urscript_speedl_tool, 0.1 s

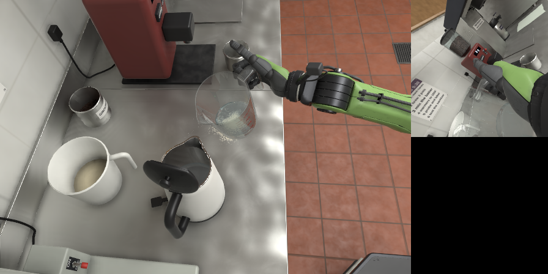R -17 524 435, -97 13 -20, -19 9 98, 0, tips 65 95 79, 22 44 61, 5 46 58, -12 43 51. Camera 1706, -10 87 49, 99 11 0

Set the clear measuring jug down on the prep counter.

speedl(in_tool([0.000, 0.000, 0.000, 0.00, 0.00, 0.00]), a=5)
rq_move(255)
set_thumb([0.000, 0.000, 0.000])
set_index([0.000, 0.000, 0.000])
set_middle([0.000, 0.000, 0.000])
set_ring([0.000, 0.000, 0.000])
